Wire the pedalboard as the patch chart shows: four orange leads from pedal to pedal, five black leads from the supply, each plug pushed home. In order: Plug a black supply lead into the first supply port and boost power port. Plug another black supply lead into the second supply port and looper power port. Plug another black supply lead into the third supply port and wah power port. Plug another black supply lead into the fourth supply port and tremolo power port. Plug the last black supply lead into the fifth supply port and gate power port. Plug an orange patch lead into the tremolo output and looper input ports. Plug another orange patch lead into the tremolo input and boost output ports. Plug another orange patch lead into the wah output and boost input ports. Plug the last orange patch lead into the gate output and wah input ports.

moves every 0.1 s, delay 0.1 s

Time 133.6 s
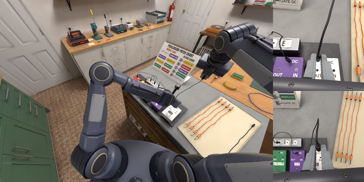C550 R589581344530590531571501430010e581533249 L565633346557570543560500420009e458560325

R484513518506497495500 L458494533500500501500
R484513517506497494500 L458494533
R484513517506498494500 L458494533499500501500
R485513517505498495500 L458495534499499501500e463507499
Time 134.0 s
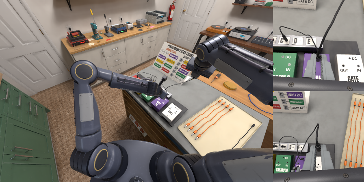C550 R583587352535585539574501432010e580533253 L548631360556571543560500420009e442559323

R487513516505498496500 L462498534
R488513514505498496500 L474508533500500501500
R488512513505498496500 L486519533
R491509510503498496500 L502529526
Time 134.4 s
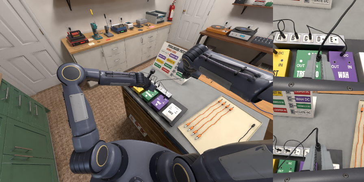C550 R578593359539580546576500434010e579533259 L535632374555572542560500420009e434565326

R493507508503498497500 L512532520
R495505506502499498500 L514525511500500500500
R496504504502500499500 L510517506
R496502502 L505508502
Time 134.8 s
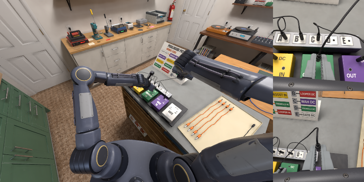C550 R575596363542576549577500436010e577534262 L539644382555572542560500420009e439572332

hold
hold
hold
hold
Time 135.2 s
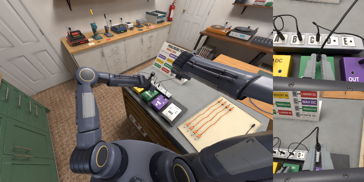C550 R574597363542576550577500436010e577534262 L540646383555572542560500420009e440573332

hold
R501500499 L500499499
R502500499 L501499499
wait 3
L499503500
